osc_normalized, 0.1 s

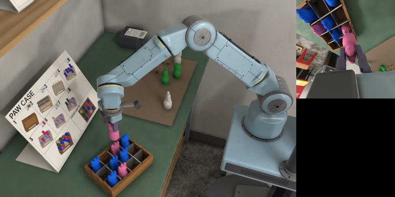R 578 294 984, 0 0 -100, 80 -59 0, 23. Base. Camera 202 998 1866, 24 -69 -68, -94 -34 1

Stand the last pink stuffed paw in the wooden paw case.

[-0.010, 0.148, 0.001, -0.002, 0.000, 0.069, 0.50, 0.000, 0.000, 0.000]
